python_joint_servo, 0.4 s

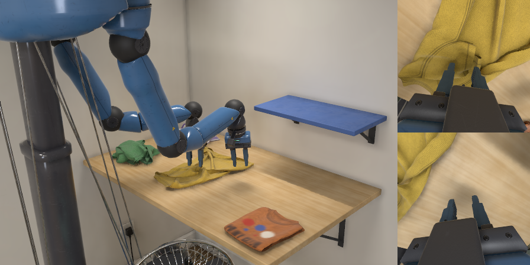R joints -4 15 87 -1 -95 -36, 559 -181 96, 14 0 -99, 64 -77 9, 34. L joints -26 17 79 0 -95 58, 494 14 56, 0 0 -100, 53 -85 0, 37. Torso joints 719. Base. Camera -616 -1298 815, 61 71 -34, 75 -66 -4
right.servo_j([-0.077, 0.269, 1.524, -0.010, -1.657, -0.622])
right.gripper.move(0.034)
left.servo_j([-0.452, 0.294, 1.370, 0.004, -1.662, 1.012])
left.gripper.move(0.037)
torso.move(0.719)
base.move(0.000, 0.000, 0.000)

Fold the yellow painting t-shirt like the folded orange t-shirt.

left.servo_j([-0.453, 0.297, 1.353, 0.003, -1.650, 1.011])
